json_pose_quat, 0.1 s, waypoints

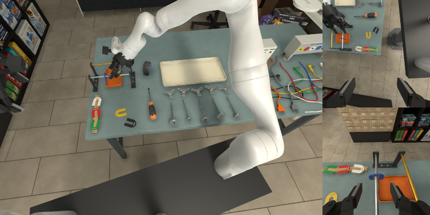R 635 31 134, 14 65 -74, 98 -22 -1, 61. L 378 259 385, 10 -13 -99, -99 12 -11, 85. Camera 8 -21 750, 48 -16 -86, -32 -95 0
{"right": {"position": [0.635, 0.031, 0.134], "rotation": [0.225, -0.730, -0.583, -0.277], "gripper": 0.061}, "left": {"position": [0.378, 0.259, 0.385], "rotation": [0.006, 0.658, -0.749, 0.081], "gripper": 0.085}}

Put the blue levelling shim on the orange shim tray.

{"right": {"position": [0.637, 0.040, 0.123], "rotation": [0.223, -0.733, -0.578, -0.280], "gripper": 0.060}, "left": {"position": [0.378, 0.260, 0.385]}}
